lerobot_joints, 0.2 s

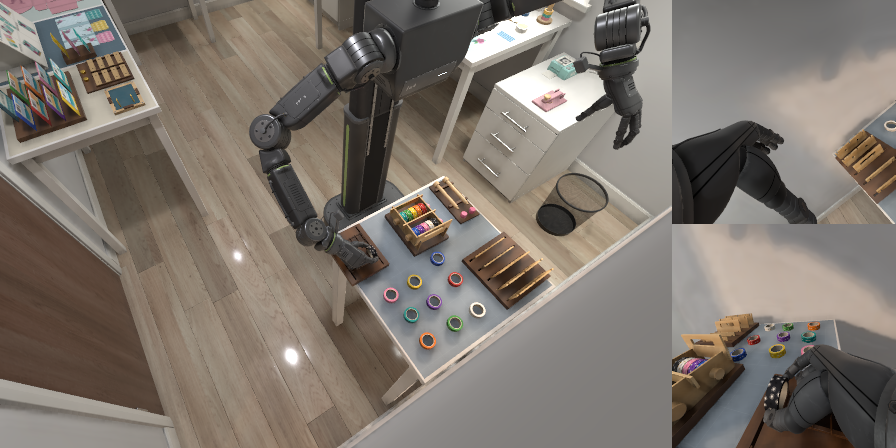R joints -23 60 -2 88 133 -40 -32, 392 -359 41, 1 78 -63, 100 -1 0, 23, tips 12 14 104, 13 63 105, 5 38 52, -9 36 47, -18 35 43. L joints 133 29 -115 96 93 -67 65, 561 91 437, 0 0 -100, -100 0 0, 81, tips 13 10 103, 18 -89 104, 3 -90 105, -11 -90 102, -24 -88 86. Torso joints 779. Base. Camera 760 -722 986, -45 29 -84, 53 85 1
{"right_j1.pos": -22.8, "right_j2.pos": 59.7, "right_j3.pos": -2.5, "right_j4.pos": 88.2, "right_j5.pos": 133.1, "right_j6.pos": -40.1, "right_j7.pos": -31.5, "right_grip.pos": 29, "right_thumb_x.pos": 12.3, "right_thumb_y.pos": 14.5, "right_thumb_z.pos": 104.4, "right_index_x.pos": 12.8, "right_index_y.pos": 62.9, "right_index_z.pos": 105.2, "right_middle_x.pos": 5.1, "right_middle_y.pos": 38.1, "right_middle_z.pos": 52.3, "right_ring_x.pos": -8.8, "right_ring_y.pos": 35.8, "right_ring_z.pos": 46.7, "right_little_x.pos": -18.5, "right_little_y.pos": 35.0, "right_little_z.pos": 43.0, "left_j1.pos": 132.7, "left_j2.pos": 29.4, "left_j3.pos": -115.2, "left_j4.pos": 96.5, "left_j5.pos": 92.7, "left_j6.pos": -67.3, "left_j7.pos": 65.5, "left_grip.pos": 100, "left_thumb_x.pos": 12.6, "left_thumb_y.pos": 10.3, "left_thumb_z.pos": 103.3, "left_index_x.pos": 17.7, "left_index_y.pos": -89.0, "left_index_z.pos": 104.3, "left_middle_x.pos": 3.3, "left_middle_y.pos": -89.5, "left_middle_z.pos": 105.2, "left_ring_x.pos": -10.5, "left_ring_y.pos": -90.1, "left_ring_z.pos": 102.1, "left_little_x.pos": -23.6, "left_little_y.pos": -87.9, "left_little_z.pos": 85.7, "t1.pos": 779.2, "forward.pos": 0.0, "left.pos": 0.0, "turn_left.pos": 0.0}

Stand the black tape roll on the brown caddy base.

{"right_j1.pos": -24.0, "right_j2.pos": 61.2, "right_j3.pos": -2.8, "right_j4.pos": 90.4, "right_j5.pos": 131.1, "right_j6.pos": -36.9, "right_j7.pos": -30.4, "right_grip.pos": 10, "right_thumb_x.pos": 12.9, "right_thumb_y.pos": 30.4, "right_thumb_z.pos": 101.4, "right_index_x.pos": 14.9, "right_index_y.pos": 47.4, "right_index_z.pos": 101.4, "right_middle_x.pos": 5.1, "right_middle_y.pos": 38.1, "right_middle_z.pos": 52.2, "right_ring_x.pos": -9.0, "right_ring_y.pos": 36.0, "right_ring_z.pos": 46.3, "right_little_x.pos": -18.1, "right_little_y.pos": 35.0, "right_little_z.pos": 43.2, "left_j1.pos": 132.7, "left_j2.pos": 29.4, "left_j3.pos": -115.2, "left_j4.pos": 96.5, "left_j5.pos": 92.7, "left_j6.pos": -67.3, "left_j7.pos": 65.5, "left_grip.pos": 100, "left_thumb_x.pos": 12.6, "left_thumb_y.pos": 10.3, "left_thumb_z.pos": 103.3, "left_index_x.pos": 17.7, "left_index_y.pos": -89.0, "left_index_z.pos": 104.3, "left_middle_x.pos": 3.3, "left_middle_y.pos": -89.5, "left_middle_z.pos": 105.2, "left_ring_x.pos": -10.5, "left_ring_y.pos": -90.1, "left_ring_z.pos": 102.1, "left_little_x.pos": -23.6, "left_little_y.pos": -87.9, "left_little_z.pos": 85.7, "t1.pos": 779.2, "forward.pos": -0.1, "left.pos": 0.1, "turn_left.pos": 0.0}
